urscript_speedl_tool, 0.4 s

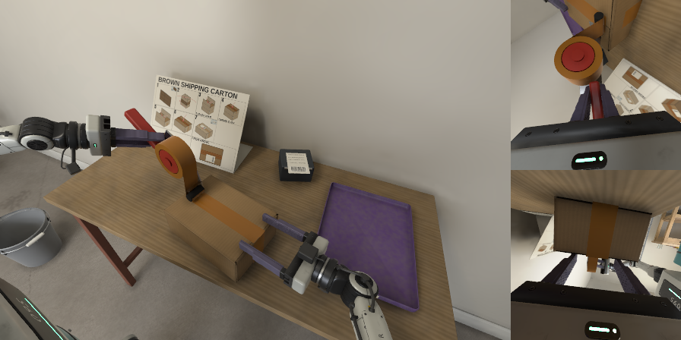R 17 525 346, -81 6 58, -58 0 -82, 90. L -263 400 561, 87 31 38, -44 84 32, 22. Base. Camera 642, 2 67 74, 100 -3 0

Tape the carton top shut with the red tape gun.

speedl(in_tool([0.000, 0.000, 0.000, 0.00, 0.00, 0.00]), a=5) # right
rq_move(76) # right
speedl(in_tool([-0.057, 0.084, -0.037, 0.04, -0.01, -0.05]), a=5) # left
rq_move(253) # left
set_base([0.000, 0.000, 0.000])
